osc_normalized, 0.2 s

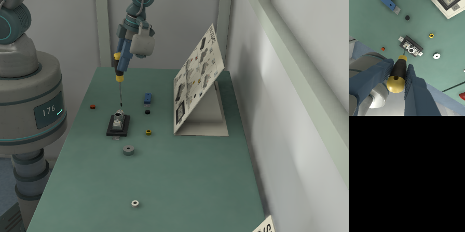R 402 107 1047, -22 -23 -95, 71 -70 0, 33. Camera 1051 -894 1601, -35 77 -53, 90 43 3

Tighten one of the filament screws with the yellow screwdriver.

[-0.011, 0.007, -0.007, -0.006, 0.008, 0.005, 1.00]
